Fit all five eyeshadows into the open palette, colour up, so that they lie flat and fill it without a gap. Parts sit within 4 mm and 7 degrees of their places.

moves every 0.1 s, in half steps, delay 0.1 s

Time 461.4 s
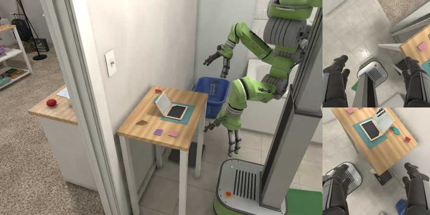C534 R577645569452587486444482581126t518426647i518574647m482574647r482426647e670628554 L559659430480598504446486583126t518574647i518426647m482426647r482574647e623624477

hold
B501503500
B504512500
B507524500
L495504494 B510536499
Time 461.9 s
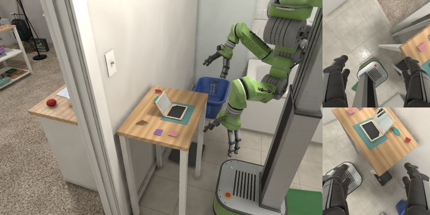C534 R575645566452587486444482581126t518426647i518574647m482574647r482426647e667628550 L557658427480598503446486583126t518574647i518426647m482426647r482574647e620624473

B513546499
B516553499
B518558499
B518559499
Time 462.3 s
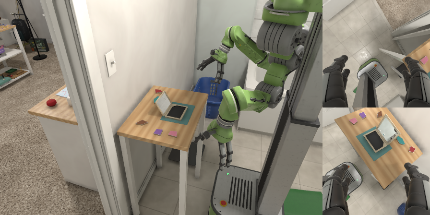C534 R561645546452587486444482581126t518426647i518574647m482574647r482426647e654628532 L542659408480598504446486583126t518574647i518426647m482426647r482574647e607625455

B517558499
B516554499
B514548499
B511539500
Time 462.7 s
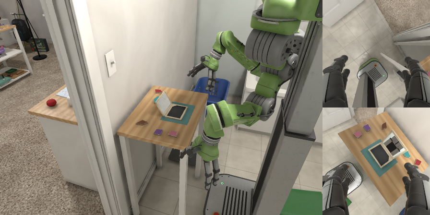C534 R547645527453587487444482581126t518426647i518574647m482574647r482426647e639628513 L527659389480598504447486583126t518574647i518426647m482426647r482574647e592624436

B508528500
B505516500
hold
hold
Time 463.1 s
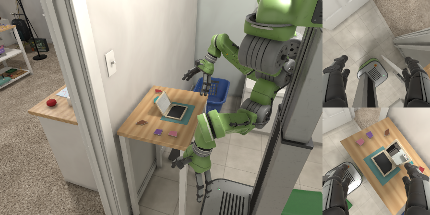C534 R541645521453587487445482581126t518426647i518574647m482574647r482426647e634628505 L522660382480598504447486583126t518574647i518426647m482426647r482574647e588624430

hold
hold
hold
hold
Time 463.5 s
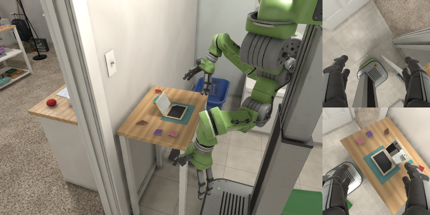C534 R543645522452587486445482581126t518426647i518574647m482574647r482426647e635628506 L524659383480598504447486583126t518574647i518426647m482426647r482574647e588624430

hold
hold
hold
hold
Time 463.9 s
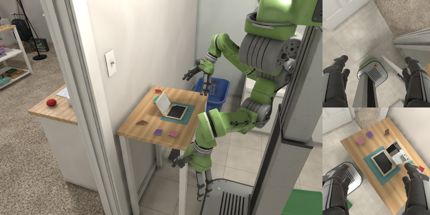C534 R542645521452587487444482581126t518426647i518574647m482574647r482426647e634628506 L523659382480598504447486583126t518574647i518426647m482426647r482574647e588624430

hold
R500508500e500508500 L500508500e500508500
R499524498e500524500 L499524498e500524500
R500540500e502538499 L500542500e500540500
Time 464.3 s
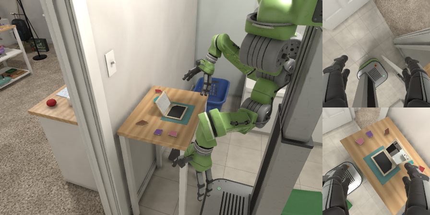C534 R542646521452587486444482581126t518426647i518574647m482574647r482426647e635629506 L523660383480598504447486583126t518574647i518426647m482426647r482574647e588625430

R500550500e502546499 L500550500e501548502
R501552502e502548499 L501552502e501548502
R503546500e500548500 L501546502e500546500
R503534500e497542502 L501532502e499540498
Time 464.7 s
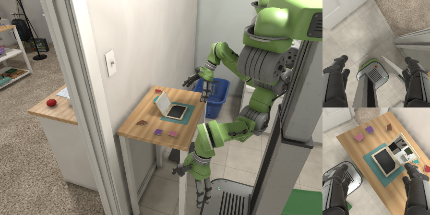C534 R542658521452587486445482581126t518426647i518574647m482574647r482426647e635640506 L523672383480598504447486583126t518574647i518426647m482426647r482574647e588637430

R500516500 L500516500
hold
hold
L502500499
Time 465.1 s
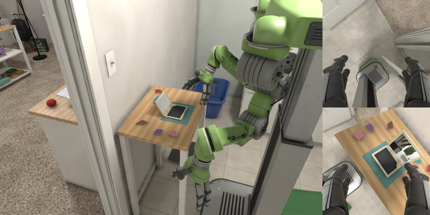C534 R542660521452587487444482581126t518426647i518574647m482574647r482426647e634643506 L523674382480598504447486583126t518574647i518426647m482426647r482574647e588639430

hold
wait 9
R493502490500502500500t500502500i500498500m500498500r500502500
R483506480500506500500t500508500i500492500m500492500r500508500
R472514466498512501500t500512500i500488500m500488500r500512500
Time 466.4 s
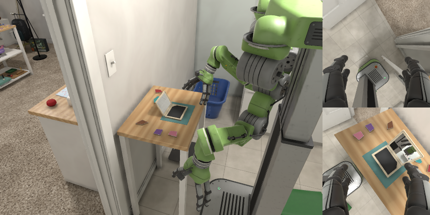C534 R542660521452587487445482582126t518427647i518573647m482573647r482427647e634643506 L523674382480598504447486583126t518574647i518426647m482426647r482574647e588639430

R461520454495522504500t500511500i500489500m500489500r500511500
R451526444494532505500t500508500i500489500m500489500r500511500
R445534436492542506500t500505500i500489500m500489500r500511500
R439538431490548510500t500505500i500489500m500489500r500511500
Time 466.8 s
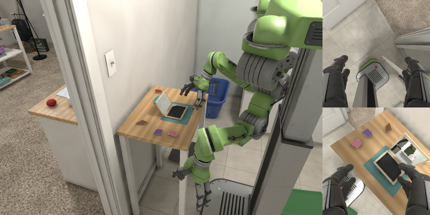C534 R532665510449586494462484591100t518441647i518557647m482557647r482443647e632646515 L523674382480598504447486583126t518574647i518426647m482426647r482574647e588639430

R437542427488550511500t500506500i500489500m500489500r500511500
R438544426488550514500t500507500i500489496m500489496r500511496
R439546428486550515500t500508499i500489491m500489491r500511491
R445546436486544515500t500508499i500488485m500488485r500512485
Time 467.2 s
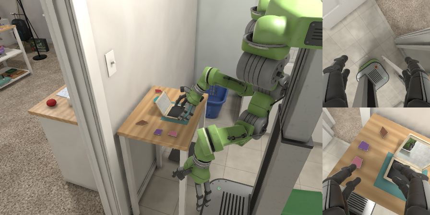C534 R519674496443582507498490599077t518449647i518542645m482542645r482458645e620649517 L523674382480598504447486583126t518574647i518426647m482426647r482574647e588639430

R453544443488536514500t500509496i500489488m500489488r500511488e450518480
R462536456491526512500t500509492i500496493m500496493r500503493
R472530466494516509500t500509488i500497497m500497497r500503497
R482520479496508505500t500511488i500498499m500498499r500502499
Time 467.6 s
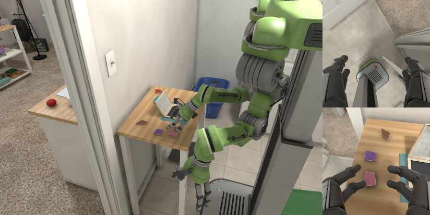C534 R509682485439577515522498597054t518461641i518531631m482531631r482469631e611652513 L523674382480598504447486583126t518574647i518426647m482426647r482574647e587640430

R491514487t500509497i500494498m500494498r500506498
R496506495t500497503i500499500m500499500r500502500
R500502500498500501500t500498499
Rt500501496
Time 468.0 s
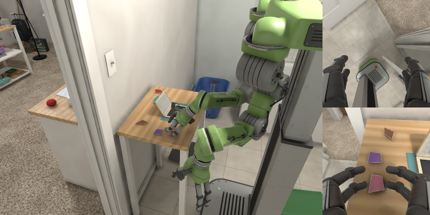C534 R507685482438577516525500597045t518467636i518528630m482528630r482473630e610652512 L523674382480598504447486583126t518574647i518426647m482426647r482574647e587640430

Rt500505495
Rt500503499i500494498m500494498r500505498
Rt500507498i500486495m500486495r500513495
Rt500501499i500501500m500501500r500498500
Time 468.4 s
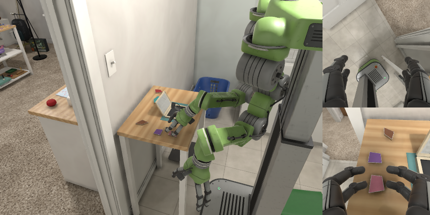C534 R507685482438576516525500597041t518471631i518528630m482528630r482473630e610652512 L523674382480598504447486583126t518574647i518426647m482426647r482574647e587640430

Rt500499500r500494502
Ri500508503m500508503
hold
R503502500
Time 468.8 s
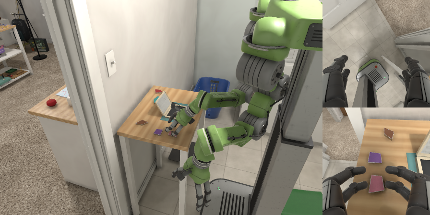C534 R507685482438576516525500597040t518471631i518528630m482528630r482472630e610652512 L523674382480598504447486583126t518574647i518426647m482426647r482574647e587640430

R501504502
R501508504500502500500
R501510504
R501514504
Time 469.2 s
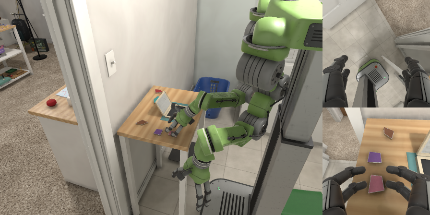C534 R507686483438577516525500597041t518471631i518528631m482528631r482471630e610653512 L523674382480598504447486583126t518574647i518426647m482426647r482574647e587640430

R501516504
R501518504
R501518502500502500500
R501516502
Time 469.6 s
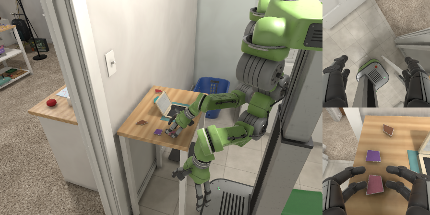C534 R507690483438577516526500597041t518471631i518528631m482528631r482471630e611653513 L523674382480598504447486583126t518574647i518426647m482426647r482574647e587640430

R501512502500500500500
R501508502
R502506499
hold
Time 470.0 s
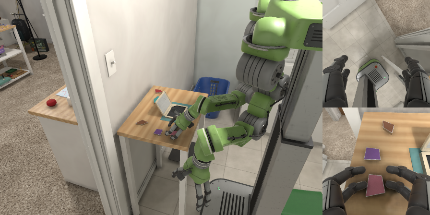C534 R507692483438577517526500597041t518471631i518528631m482528630r482472630e611653513 L523674382480598504447486583126t518574647i518426647m482426647r482574647e587640430

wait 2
Rt500508500i500495500m500495500r500505500
hold
Ri500495500
R501504502i500496500m500498501r500501501
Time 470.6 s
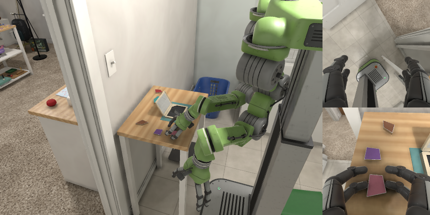C534 R507692483438577517526500597030t518478631i518524631m482526630r482475630e611653513 L523674382480598504447486583126t518574647i518426647m482426647r482574647e587640430

Rm500500501r500499501
Rt500496499i500498499m500498499r500502499
Rt500498498i500496498m500495498r500505498
Rt500500499i500496498m500494498r500506498
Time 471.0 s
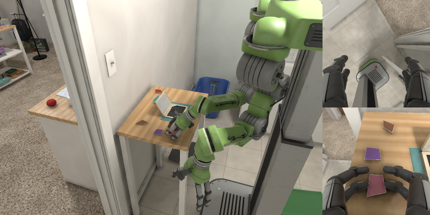C534 R507692483438577517526500597028t518477630i518521630m482526630r482475630e611653513 L523674382480598504447486583126t518574647i518426647m482426647r482574647e587640430

Rt500503500i500496499m500493499r500507499
Rt500502500m500494499
Rr500506499
hold
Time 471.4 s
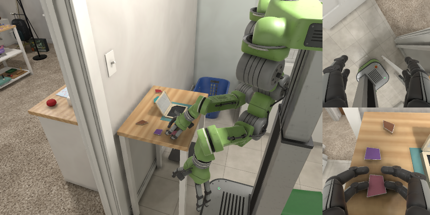C534 R507693483438577517526500597021t518479629i518516629m482525630r482476630e611653513 L523674382480598504447486583126t518574647i518426647m482426647r482574647e587640430

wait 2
R501500502r500505499
R501496502r500506499
R501488502
R503482500r500506498
R503480500
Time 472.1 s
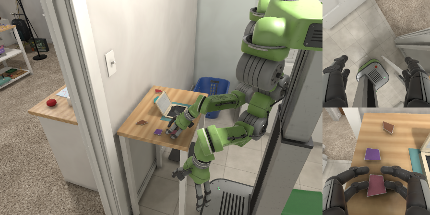C534 R507691483438577517526500597021t518479629i518516629m482525630r482476631e611653513 L523674382480598504447486583126t518574647i518426647m482426647r482574647e587640430

R503484500
hold
hold
hold
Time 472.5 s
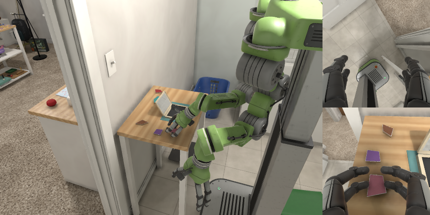C534 R507689483438577517526500597021t518479629i518516629m482525630r482476631e611653513 L523674382480598504447486583126t518574647i518426647m482426647r482574647e587640430

hold
R500498500
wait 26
R504488505
R504476512500498500500
R507468522500486500500
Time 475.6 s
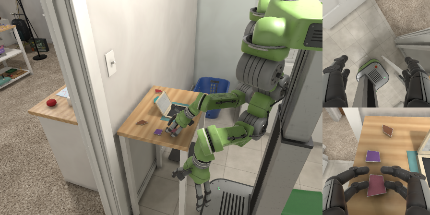C534 R507687484438577517526500597021t518479629i518516629m482525630r482476631e611652513 L523674382480598504447486583126t518574647i518426647m482426647r482574647e587640430

R508468531500472500500
R511474539500458500500
R511480542500446503500
R514486542500438503500
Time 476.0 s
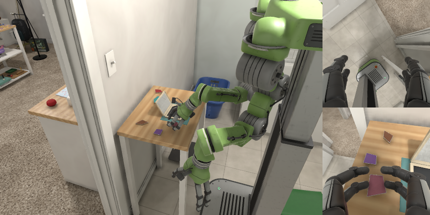C534 R508681490436577502503500600021t518479629i518516629m482525630r482476631e620652516 L523674382480598504447486583126t518574647i518426647m482426647r482574647e587640430

R514490542500436503500
R512494541500436503500
R514498539500434503500
R514500539500432503500
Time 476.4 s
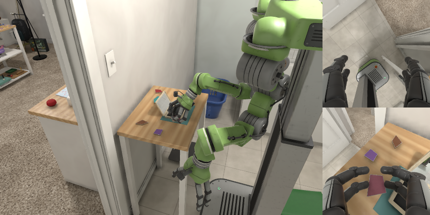C534 R511680498441576472458500591021t518479629i518516629m482525630r482476631e622651514 L523674382480598504447486583126t518574647i518426647m482426647r482574647e587640430

R515504541498432501500
R515506541498434501500
R516508543500434500500e425500526 Le500498500
R516510543500440500500
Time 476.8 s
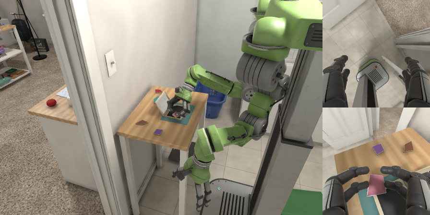C534 R515680506459574447421500561021t518479629i518516629m482525630r482476631e610651515 L523674382480598504447486583126t518574647i518426647m482426647r482574647e587640430

R514512539500448500500
R512514533499458498500
R510516527500468497500
R508514521502482499500
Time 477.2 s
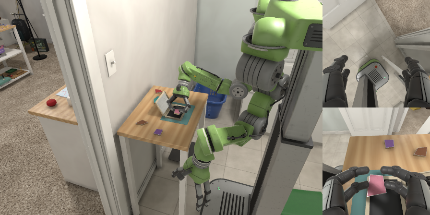C534 R518683514479573435405500531021t518479629i518516629m482525630r482476631e599649521 L523674383480598504447486583126t518574647i518426647m482426647r482574647e587640430

R507510512502490499500
R505506506
R503502500
hold
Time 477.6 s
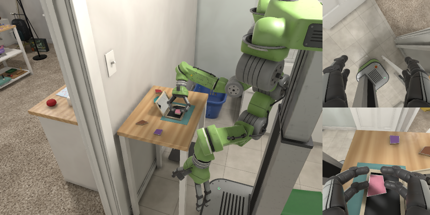C534 R519685516484574434403500524021t518479629i518516629m482525630r482476631e597649522 L523674383480598504447486583126t518574647i518426647m482426647r482574647e587640430

hold
hold
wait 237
R502500496
R501502494503502500500
